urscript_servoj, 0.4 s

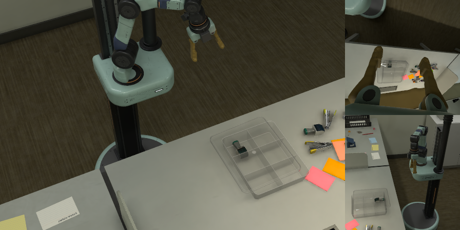R joints -57 2 89 6 77 59, 197 256 284, 3 24 -97, 4 97 24, 89. Torso joints 649. Camera 1326 -342 1463, -59 24 -77, 40 91 -3
servoj([-1.0018, 0.0420, 1.5470, 0.1051, 1.3366, 1.0345])
rq_move(28)
set_torso([0.649])

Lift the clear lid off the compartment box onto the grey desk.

servoj([-0.5474, -0.0595, 2.0409, 0.5240, 0.8512, 0.3594])
rq_move(54)
